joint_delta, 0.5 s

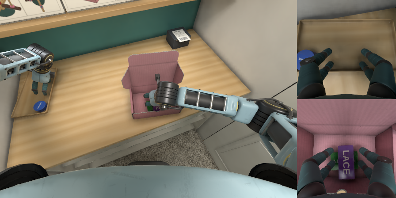R joints 49 31 -78 118 -151 87 -20, 433 -38 50, 45 8 -89, 18 -98 0, 59, tips 19 -38 131, 19 38 131, -19 37 131, -19 -38 131. L joints 85 50 -117 58 -107 73 26, 520 551 34, -9 52 -85, 99 16 0, 68, tips 19 42 131, 19 -42 131, -19 -42 131, -19 42 131. Torso joints 761. Base. Head 0 60. Camera 121 1 584, 50 0 -86, 0 -100 0

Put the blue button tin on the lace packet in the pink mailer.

R496504492492496479487501t500500500i500500500m500500500r500500500 L480434514455521534553501t500500500i500500500m500500500r500500500
